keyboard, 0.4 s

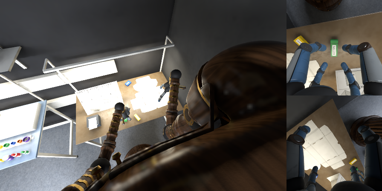R 243 864 540, 0 100 0, -83 0 -55, 195, tips 0 -110 179, 109 0 179, 0 109 179, -109 0 179. L -195 1045 395, -2 99 12, -59 8 -81, 78, tips 0 49 179, 49 0 179, 0 -48 179, -49 0 179. Base. Head -34 58. Camera 1122, 0 85 53, 100 0 0

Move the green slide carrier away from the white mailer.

L> d1 f26 w1 e1
